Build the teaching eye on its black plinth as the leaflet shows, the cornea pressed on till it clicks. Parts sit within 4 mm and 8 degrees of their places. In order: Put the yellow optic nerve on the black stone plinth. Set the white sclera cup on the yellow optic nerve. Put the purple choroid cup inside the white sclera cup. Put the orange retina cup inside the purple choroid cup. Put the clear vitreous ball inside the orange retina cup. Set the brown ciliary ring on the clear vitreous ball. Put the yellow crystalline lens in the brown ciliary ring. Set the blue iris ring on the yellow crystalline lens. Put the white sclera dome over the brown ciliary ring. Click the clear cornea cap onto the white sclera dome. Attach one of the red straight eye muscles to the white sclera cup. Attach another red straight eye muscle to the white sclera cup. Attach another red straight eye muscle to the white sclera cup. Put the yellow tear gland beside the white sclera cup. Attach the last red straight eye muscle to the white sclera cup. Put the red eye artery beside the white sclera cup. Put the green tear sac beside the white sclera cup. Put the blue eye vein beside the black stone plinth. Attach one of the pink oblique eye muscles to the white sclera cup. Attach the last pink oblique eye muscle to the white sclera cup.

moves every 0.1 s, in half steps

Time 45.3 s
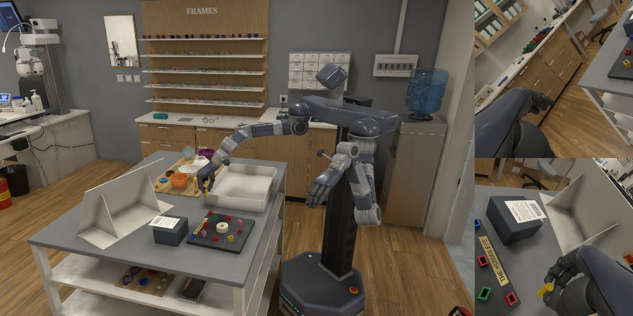C522 R462679581499600501402499480002t515538624i524561626m506549624r490542558l478541552e507633665 L575658519483598486573522564096t515512623i521394624m504394625r487393622l472396602e634684534

R544534418500496500500e510512426
R544534416e516514424
R544536418498496500500e520516424
R542536418e524510422
R542534422500496500500
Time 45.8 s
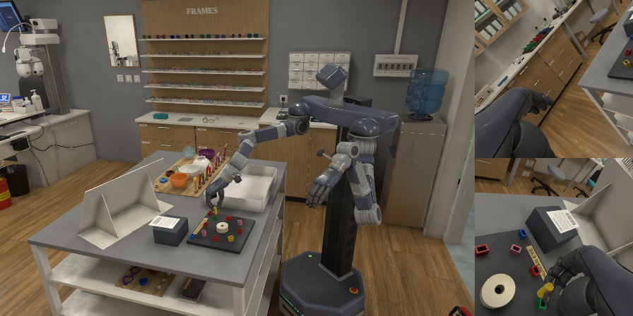C522 R473689558500600500403500477002t515538624i524561626m506549624r490542558l478541552e512636645 L576658519483598486573522564096t515512623i521394624m504394625r487393622l472396602e634684534

R540530428t503506499i498494498 L502498502
R532522442t503505499i498495498
R522516462498498502500
R510508482
Rt501505498
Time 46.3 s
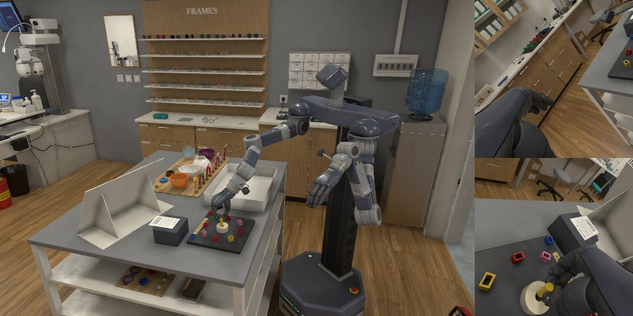C522 R479694546499600500403499475002t516537625i523561625m506549624r490542558l478541552e519639631 L576658519483598486573522564096t515512623i521394624m504394625r487393622l472396602e634684533

hold
hold
hold
Rt502507498i500494498m500499499
R502498504t502509497r500500499
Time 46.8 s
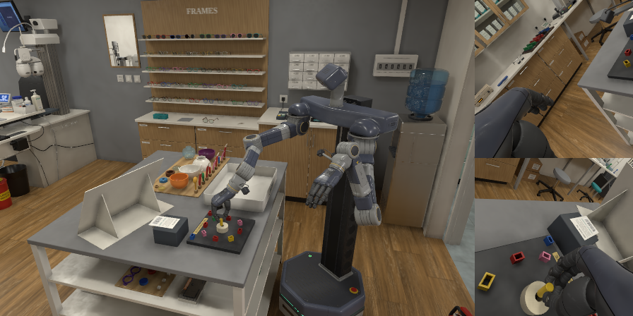C522 R479694546499600500403499475002t516537624i524561625m506548624r490542558l478541552e519639631 L576658519483598486573522564096t515512623i521394624m504394625r487393622l472396602e634684533

Ri499493498m500498499r500501499l501500499
R500498504t501505499i499495499m500500501
R500498504l501500500
Rr500499500
Rr500499501
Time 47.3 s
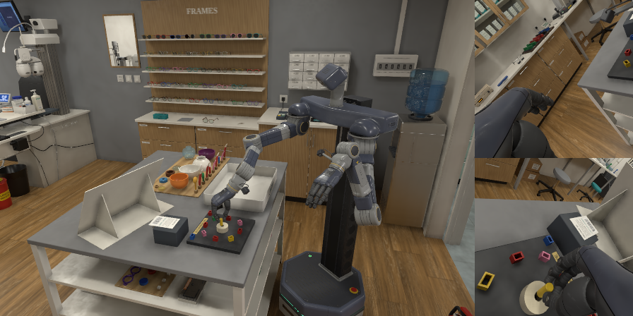C522 R479694546499600500403499475002t516537624i524561625m506548624r490543557l479541552e518639632 L576658519483598486573522564096t515512623i521394624m504394625r487393622l472396602e634684533

R502498504496500500500
R504500508490500502500
R506502512488500506500
R508502512486500506500
R506504508488500504500
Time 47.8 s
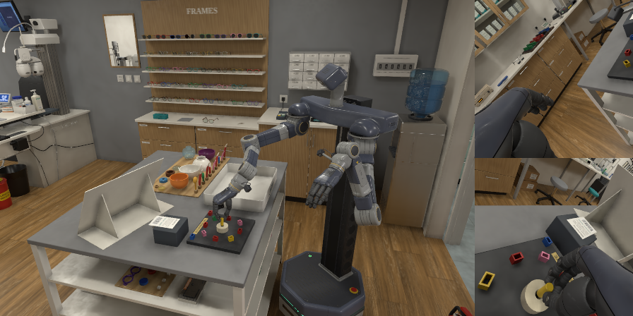C522 R480694548496599490403494475002t516537624i524561625m506548624r490542558l479541552e516641638 L576658519483598486573522564096t515512623i521394624m504394625r487393622l472396602e634684533

R504508504
R502510502
R502510502
R500510502e502500498
R500508504e502500498
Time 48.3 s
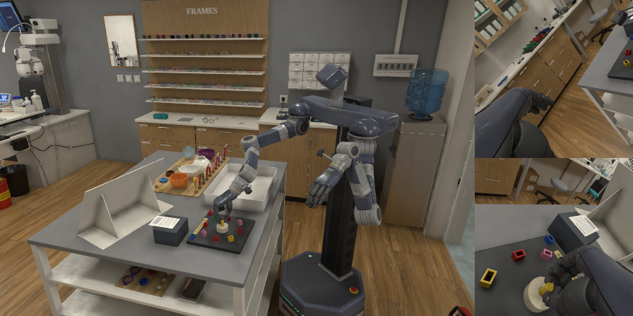C522 R480697547495599490403493475002t516537624i524561625m506548624r490542558l479541552e516643639 L576658519483598486573522564096t515512623i521394624m504394625r487393622l472396602e634684533

R500508504e502502498
R502510502e502502498
R502510502
R502510502
R502510502
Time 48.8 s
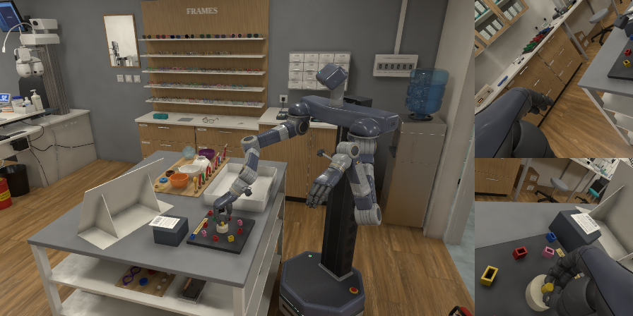C522 R480700547495599489403493476002t515537624i524561625m506548624r490542558l479541552e516643639 L576658519483598486573522564096t515512623i521394624m504394625r487393622l472396602e634684534

R500498504t502507498i499494498m500500499
Rr500501499
Rl500500499
R502498502t501507498i499493498m500499500r500501498
hold
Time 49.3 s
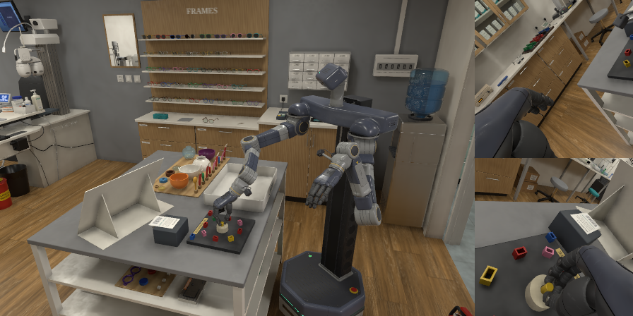C522 R480700548496599489403493476001t515538624i524561625m506548624r490543556l478541551e516643639 L576658519483598486573522564096t515512623i521394624m504394625r487393622l472396602e634684534

hold
Rt502507498i498494498
Rt501497501i500507500m500505501r500499501
Rt500472503i501532500m501528505r500497517l501497505
Rt500445495i501555490m502560498r497516548l502499530
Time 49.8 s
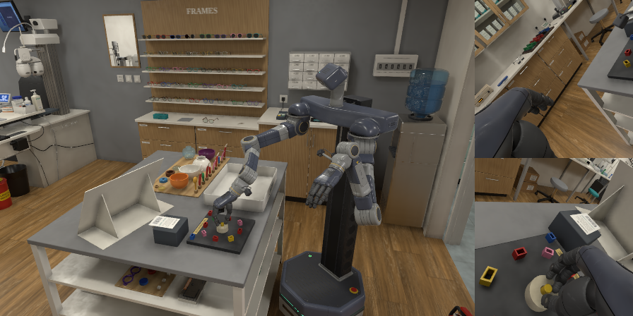C522 R480699547495599489403493476031t516527627i525580627m507565628r490539566l479539554e516643639 L576658519483598486573522564096t515512623i521394624m504394625r487393622l472396602e634684534

Rt500436486i500559481m498568487r496564555l497529552
Rt498455484i496537483m497552482r497589530l490575536
Rt498475485i496516490m497525486r499571501l489583503
Rt500489492i497505496r502532489l494553484
Rm499505496r501510494l500517487
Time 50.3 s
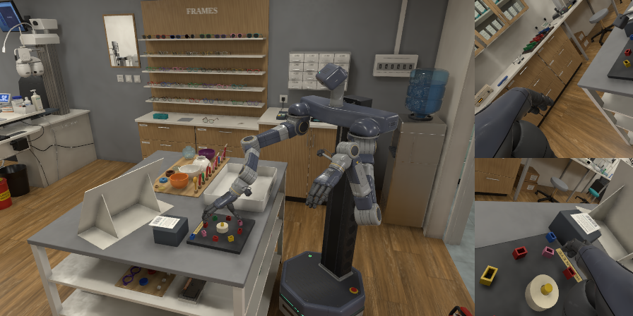C522 R480700548496599489403493476096t515465608i521629608m504627610r487628606l468620589e516643639 L576658519483598486573522564096t515512623i521394624m504394625r487393622l472396602e634684534

R502494504t501498497l501506493
R502476504t500499498l501505494
R498460508
R490460526
R482468548
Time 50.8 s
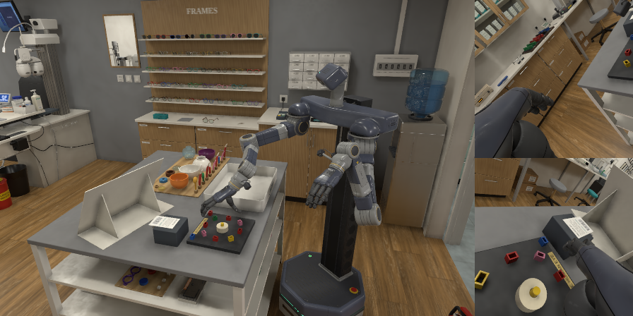C522 R479692551495599489403493476096t515464606i521630607m504631608r488631605l469625583e514641641 L576658518483598486573522564096t515512623i521394624m504394625r487393622l472396602e634684534

R474472572502500498500e476488564
R466470590e474484580
R462472598
R464474600502500498500
R464476600504500498500e492492582
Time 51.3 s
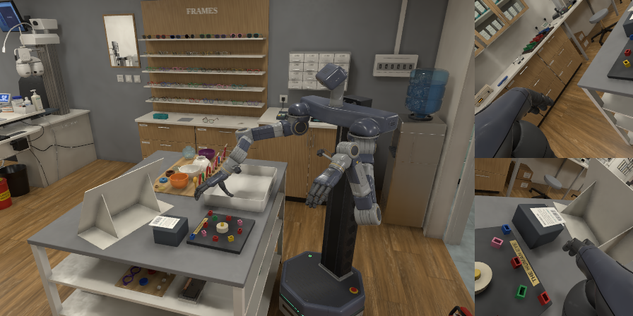C522 R469685576497600491403494476096t515464606i521630607m504631608r488631605l469625583e509639664 L576658519483598486573522564096t515512623i521394624m504394625r487393622l472396602e634684534

R462478598e498492582
R462478598e504494584
R462480600502500498500e508492580
R462482600504500498500e512492574
R462482600e516494570
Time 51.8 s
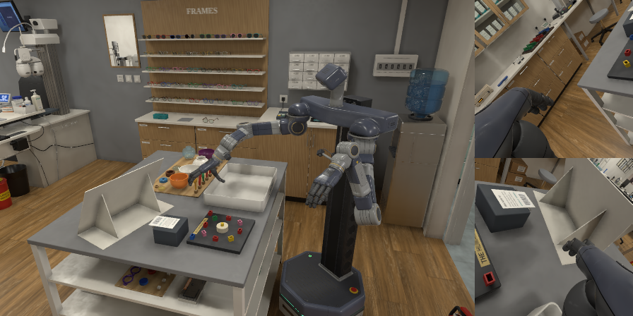C522 R459680603497600493403496475096t515464606i521630607m504631608r488631605l469625583e510637687 L576658519483598486573522564096t515512623i521394624m504394625r487393622l472396602e634684533

R462484600502500500500e520496568
R462484600502500498500e524496566
R464486600502500498500e524494558
R462488600504500500500
R462490600
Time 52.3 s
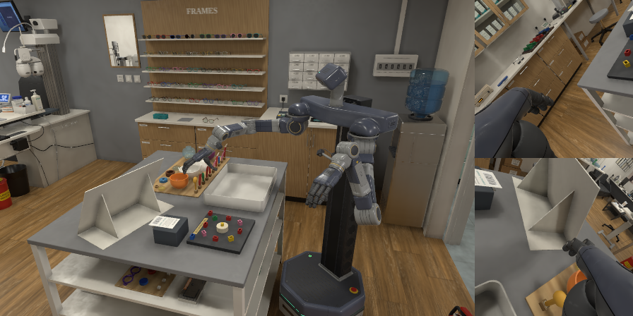C522 R448676631498600496403497475096t515464606i521630607m504631608r488631605l469625583e517636704 L576658519483598486573522564096t515512623i521394624m504394625r487393622l472396602e634684534

R464492600502500498500
R462494600502500498500e522496536
R462496600e520492532
R464498600502500500500
R464502600504500500500
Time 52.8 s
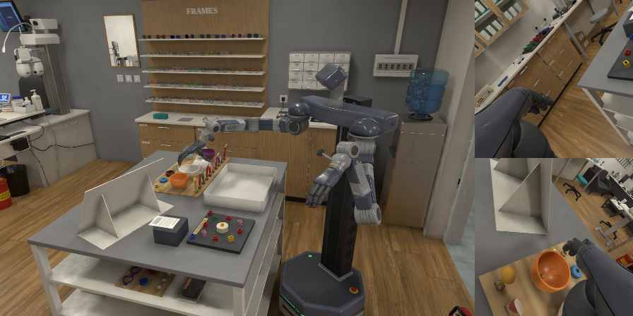C522 R437676658499600497403499474096t515464606i521630607m504631608r488631605l469625583e523636715 L575658519483598486573522564096t515512623i521394624m504394625r487393622l472396602e634684533

R462508600
R462512598502502500500e510502510
R466520594502502500500
R470530588504500500500
R476540570
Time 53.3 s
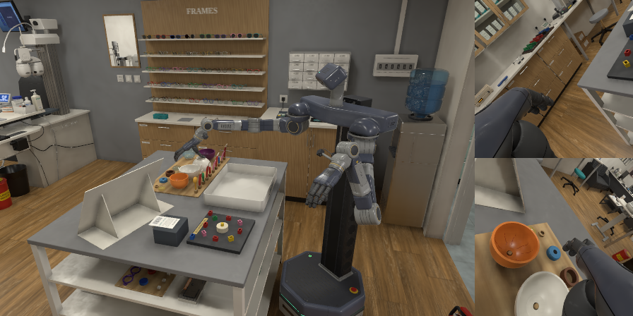C522 R427682684500600500403500475096t515464606i521630607m504631608r488631605l469625583e526638717 L575658519483598486573522564096t515512623i521394624m504394625r487393622l472396602e634684534

R482544552
R490546532
R496540514
R500522504
hold
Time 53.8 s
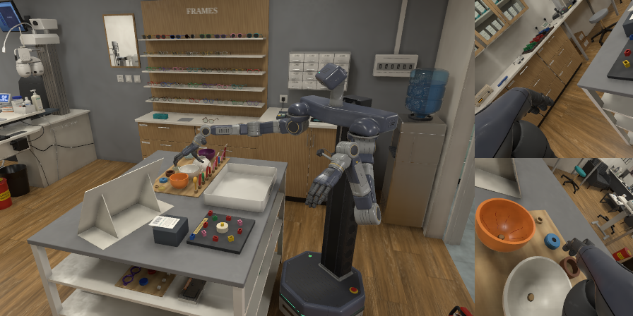C522 R424692690500600500403500475096t515464606i521630607m504631608r488631605l469625583e525643715 L575658519483598486573522564096t515512623i521394624m504394625r487393622l472396602e634684534

hold
hold
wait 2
R502496496
hold
hold
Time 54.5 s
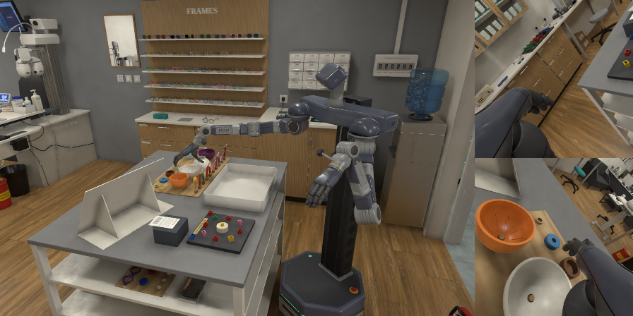C522 R424692690500600500403500475096t515464606i521630607m504631608r488631605l469625583e525643715 L575658519483598486573522564096t515512623i521394624m504394625r487393622l472396602e634684534

hold
R504512500t500501502i500499501m500499501r500497502l501497503e498498500
R504528500t500503502i500498501
R502532500t500502502i500497502m500497502
R502528498t500502502i500499501m500499501
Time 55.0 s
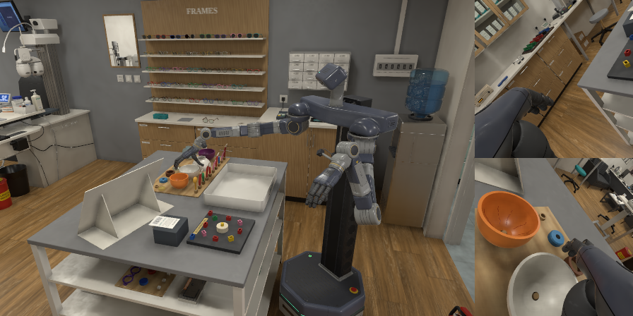C522 R424698690500600500403500475096t515466608i521627608m504629610r488628607l470622586e526645714 L575658519483598486573522564096t515512623i521394624m504394625r487393622l472396602e634684534

R504516500t500505504i500498502m500498501
R504502500t500500499i500501499
Rt500503502i500498501m500498501
Rt500498499i500500501m500500501l500499502
R502498500t500500501i500498502m500497503r500497503l500500501
Rt500503503i500497503m500496504r500496504l501499502
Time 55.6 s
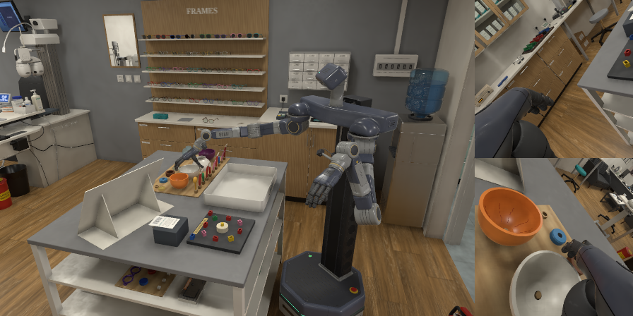C522 R425699690500600500403500475096t515468610i521626610m504627611r488627607l470622587e526646714 L575658519483598486573522564096t515512623i521394624m504394625r487393622l472396602e634684534

Ri500495504m500495504r500496504l501496504
Rm500495504r500495504l501496505
Rt500502501i500495504m500495504r500495504l501496504
Ri500495504m500495504r500495504l501496504
Rt500502501i500495504m500495504r500495504l501495505
